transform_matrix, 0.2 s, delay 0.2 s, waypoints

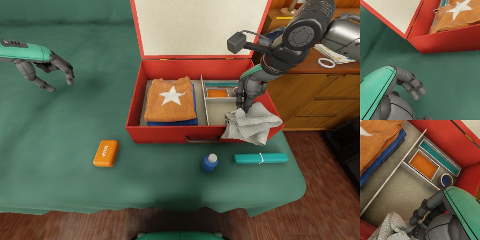R 552 -186 116, -43 0 -90, 90 0 -43, 0, tips 13 39 124, 24 51 125, 0 56 125, -10 43 56, -22 42 51. L 618 359 148, 0 0 -100, -69 73 0, 34, tips 15 -23 125, 24 -71 125, 7 -72 126, -10 -40 66, -22 -39 59. Base. Head 0 27. Camera 295 0 435, 56 0 -83, 0 -100 0
right matrix: 0.004 0.903 -0.429 0.552 1.000 -0.004 0.000 -0.186 -0.002 -0.429 -0.903 0.116; gripper: 0.000; thumb: 0.013 0.039 0.124; index: 0.024 0.051 0.125; middle: 0.000 0.056 0.125; ring: -0.010 0.043 0.056; little: -0.022 0.042 0.051
left matrix: -0.726 -0.688 0.003 0.618 -0.688 0.726 0.003 0.359 -0.004 0.000 -1.000 0.148; gripper: 0.034; thumb: 0.015 -0.023 0.125; index: 0.024 -0.071 0.125; middle: 0.007 -0.072 0.126; ring: -0.010 -0.040 0.066; little: -0.022 -0.039 0.059
base: 0.000 0.000 0.000
head: -0.001 0.479

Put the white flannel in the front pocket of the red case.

right matrix: 0.005 0.902 -0.431 0.559 1.000 -0.002 0.008 -0.186 0.007 -0.431 -0.902 0.107; thumb: 0.019 0.073 0.106; index: 0.019 0.035 0.117; middle: 0.005 0.039 0.116
left matrix: -0.726 -0.688 0.003 0.619 -0.688 0.726 0.003 0.359 -0.004 0.000 -1.000 0.148; ring: -0.010 -0.041 0.065; little: -0.021 -0.039 0.059
base: 0.000 -0.001 0.000
head: -0.001 0.483
